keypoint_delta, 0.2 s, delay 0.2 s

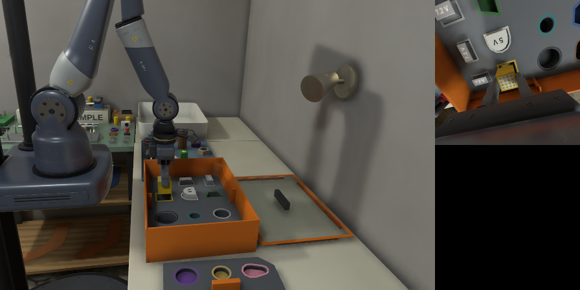R -130 443 846, -1 100 0, 22 0 -98, 37. Base. Camera 533, 2 36 93, 100 -7 0

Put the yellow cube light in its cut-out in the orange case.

R501508497502500489497499511 B500500500
